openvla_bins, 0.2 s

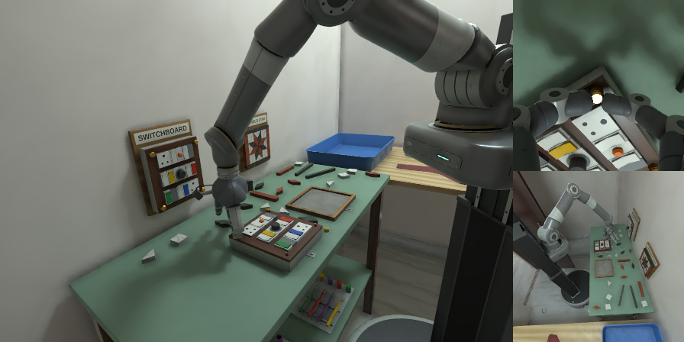R -64 177 778, 7 94 33, -27 -30 91, 8, tips 0 -18 159, 30 121 160, 0 13 159, -30 125 157. Base. Camera 1291, -8 -94 -33

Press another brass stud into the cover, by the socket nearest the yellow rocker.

129 132 130 128 128 128 0 128 129 127 128 126 129 128 126 126 128 125 130 128 128 128
